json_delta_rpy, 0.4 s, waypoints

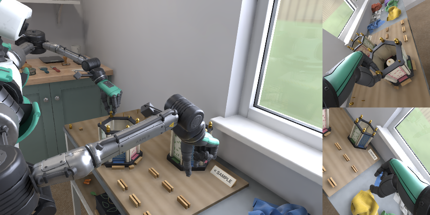R 473 -435 244, 1 -1 -100, 88 48 0, 16, tips 15 25 124, 15 69 125, 7 43 74, -10 40 66, -21 39 60. L 433 101 193, 3 -5 -100, -53 85 -6, 1, tips 15 -35 124, 16 -58 125, 7 -45 62, -10 -42 56, -22 -41 51. Base. Camera 119 -873 637, 46 80 -38, 87 -48 4

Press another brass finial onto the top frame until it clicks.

{"right": {"position": {"x": 0.0, "y": 0.1, "z": 0.0}, "grip": 0.16, "thumb": {"thumb_x": 0.2, "thumb_y": 0.1, "thumb_z": 0.0}, "index": {"index_x": -0.3, "index_y": 0.2, "index_z": 0.0}, "middle": {"middle_x": -0.1, "middle_y": 0.0, "middle_z": 0.0}, "ring": {"ring_x": -0.1, "ring_y": -0.4, "ring_z": -0.5}, "little": {"little_x": 0.2, "little_y": 0.4, "little_z": -0.2}}, "left": {"position": {"x": 0.4, "y": 0.0, "z": -4.4}, "rotation": {"roll": -0.1, "pitch": -0.5, "yaw": 0.0}, "grip": 0.00, "thumb": {"thumb_x": 4.0, "thumb_y": -31.1, "thumb_z": -15.0}, "index": {"index_x": 6.2, "index_y": 30.2, "index_z": -16.0}, "middle": {"middle_x": 0.0, "middle_y": 0.0, "middle_z": 1.0}, "ring": {"ring_x": 0.0, "ring_y": -1.0, "ring_z": 0.0}, "little": {"little_x": 0.4, "little_y": 0.0, "little_z": -0.1}}, "base": {"forward": -0.1, "left": 0.1, "turn_left": 0.0}}
